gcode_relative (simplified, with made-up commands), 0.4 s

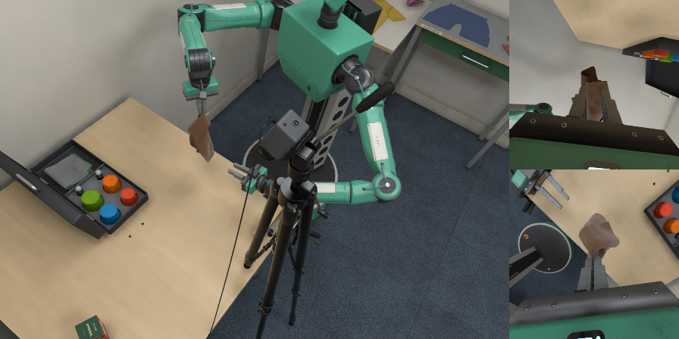R 627 17 399, 0 7 -100, 97 -25 -2, 2. L 578 171 183, 32 -93 -18, 95 32 0, 25. Base. Camera 1139 850 1418, -41 -42 -81, -80 59 11

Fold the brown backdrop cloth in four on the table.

T1 G91 G1 X0.1 Y0.4 Z1.2 A0.0 B0.0 C2.2 S1.5
T2 G91 G1 X0.5 Y-0.5 Z0.5
